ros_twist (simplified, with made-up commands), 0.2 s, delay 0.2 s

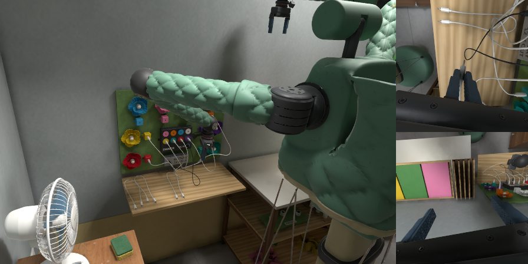R 660 -339 884, 0 0 -100, 0 100 0, 110. L 669 114 198, 5 11 -99, 92 -40 0, 10. Base. Camera -402 910 906, 76 -53 -38, -56 -83 5

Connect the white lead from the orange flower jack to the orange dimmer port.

right_twist: {linear: {x: 0.000, y: 0.000, z: 0.000}, angular: {x: 0.00, y: 0.00, z: 0.00}}
right_gripper: {position: 0.110}
left_twist: {linear: {x: 0.131, y: 0.094, z: 0.119}, angular: {x: 0.25, y: -0.27, z: -1.24}}
left_gripper: {position: 0.000}
cmd_vel: {linear: {x: 0.000, y: 0.000}, angular: {z: 0.00}}
